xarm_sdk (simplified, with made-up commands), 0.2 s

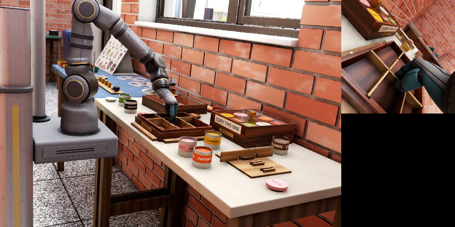R 344 -148 828, 0 -5 -100, 6 -100 5, 0, tips 13 33 104, 18 46 105, 4 45 105. Base. Camera -254 -1258 1175, 46 85 -25, 89 -45 9
arm.set_servo_cartesian([344.5, -148.1, 828.3, 177.1, 0.1, 3.2])
arm.set_gripper_position(1)
arm.move_thumb(13.4, 32.9, 104.2)
arm.move_index(18.0, 45.8, 104.9)
arm.move_middle(3.8, 45.4, 105.1)
base.move(0.0, 0.0, 0.0)

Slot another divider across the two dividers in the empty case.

arm.set_servo_cartesian([344.3, -148.4, 828.2, 177.1, 0.2, 3.2])
arm.set_gripper_position(0)
arm.move_thumb(13.4, 32.0, 104.2)
arm.move_index(17.8, 47.0, 105.0)
arm.move_middle(3.7, 46.5, 105.0)
